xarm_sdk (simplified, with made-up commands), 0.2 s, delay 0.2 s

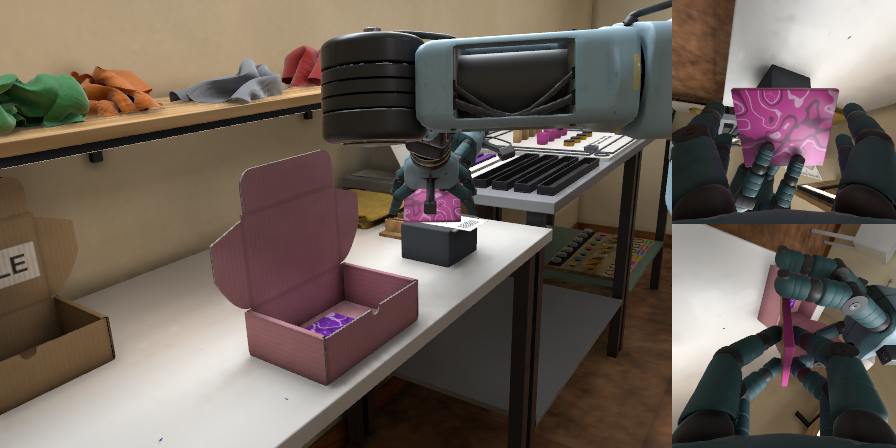R 498 -72 186, 12 79 -60, -33 60 73, 1, tips 19 -7 131, 19 10 132, -19 9 131, -19 -8 131. L 486 -42 165, 33 -63 -71, 89 46 0, 112, tips 18 65 131, 19 -65 131, -19 -65 132, -19 65 131. Base. Camera 10 807 428, 60 -74 -30, -79 -62 -5
right.set_servo_cartesian([497.8, -72.2, 185.7, 129.3, 19.3, -173.3])
right.set_gripper_position(8)
right.move_thumb(19.1, -7.3, 131.1)
right.move_index(18.6, 9.9, 131.6)
right.move_middle(-18.6, 9.4, 130.8)
right.move_ring(-18.6, -8.2, 130.7)
left.set_servo_cartesian([486.2, -42.2, 164.9, 180.0, 44.9, 117.4])
left.set_gripper_position(850)
left.move_thumb(18.1, 65.1, 131.3)
left.move_index(18.6, -65.2, 131.2)
left.move_middle(-18.6, -64.6, 131.6)
left.move_ring(-18.6, 64.9, 131.4)
base.move(0.0, 0.0, 0.0)

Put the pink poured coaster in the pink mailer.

right.set_servo_cartesian([497.9, -71.8, 185.6, 129.3, 19.2, -173.3])
right.set_gripper_position(0)
right.move_thumb(18.1, 5.7, 125.1)
right.move_index(18.6, -11.6, 120.0)
right.move_middle(-18.6, -10.2, 120.2)
right.move_ring(-18.6, 9.4, 121.3)
left.set_servo_cartesian([487.4, -43.5, 163.1, 179.9, 45.0, 117.4])
left.set_gripper_position(794)
left.move_thumb(18.1, 60.1, 131.2)
left.move_index(18.6, -60.2, 131.2)
left.move_middle(-18.6, -60.6, 131.6)
left.move_ring(-18.6, 60.9, 131.4)
